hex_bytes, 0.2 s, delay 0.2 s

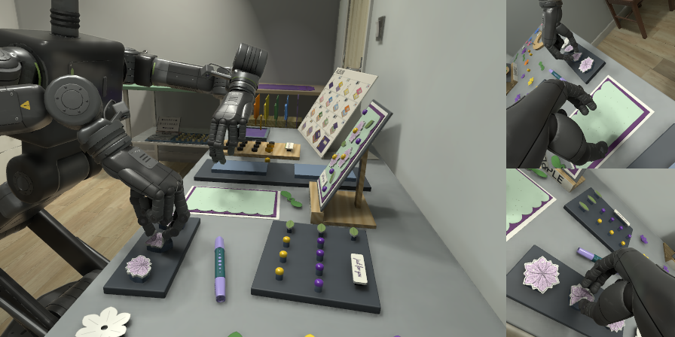R -140 281 517, 0 100 0, 100 0 -9, 14, tips 15 32 124, 23 61 125, 6 61 124, -10 41 62, -21 40 56. L -56 233 782, 0 100 0, 34 0 94, 49, tips 15 -15 125, 24 -79 125, 6 -79 126, -10 -40 66, -22 -39 59. Base. Camera 325, 1 32 95, 100 -3 0

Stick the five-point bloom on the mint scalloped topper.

800800800800800800FED80282D7F67F97D67EF7FF7F07FB8008008008008008008008008008008008007E3800800800800800800800800800800800800800800800800800800
